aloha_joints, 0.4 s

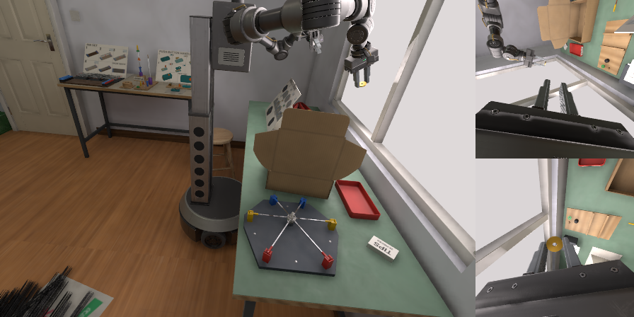R joints 109 54 -98 108 -67 0 39, 591 -311 1187, 43 24 -87, -85 -22 -48, 31. L joints 55 38 -24 119 -70 11 147, 496 99 1254, 13 -93 -34, 33 37 -87, 20. Torso joints 853. Base. Camera 121 -1331 1395, -1 85 -52, 100 5 7
[0.959, 0.663, -0.424, 2.071, -1.229, 0.198, 2.561, 0.18, 1.907, 0.937, -1.716, 1.879, -1.168, 0.005, 0.689, 0.28, 0.853, 0.000, 0.000, 0.000]

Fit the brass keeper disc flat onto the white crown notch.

[0.959, 0.662, -0.425, 2.071, -1.229, 0.197, 2.561, 0.18, 1.906, 1.082, -1.761, 1.681, -1.172, 0.033, 0.303, 0.00, 0.853, 0.000, 0.000, 0.000]
